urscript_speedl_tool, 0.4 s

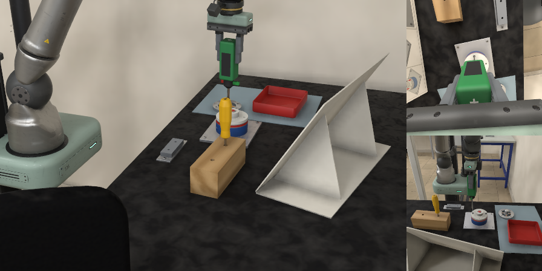R 68 474 1458, 0 100 0, -90 0 43, 42. Camera 1441, 0 44 90, 100 0 0

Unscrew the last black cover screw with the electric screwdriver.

speedl(in_tool([0.175, 0.011, -0.050, 0.00, 0.00, 0.96]), a=5)
rq_move(181)
